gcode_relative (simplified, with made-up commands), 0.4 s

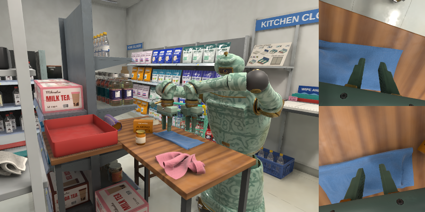R 615 -50 61, 0 0 -100, 9 -100 0, 30. L 518 28 62, 0 1 -100, -8 100 1, 28. Base. Camera 1198 715 374, -56 -80 -20, -82 57 2

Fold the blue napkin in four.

T1 G91 G1 X0.0 Y22.0 Z-19.1 A-0.1 B0.2 C0.5 S29.8
T2 G91 G1 X3.3 Y-38.7 Z-18.6 A-0.1 B-0.1 C0.5 S28.0
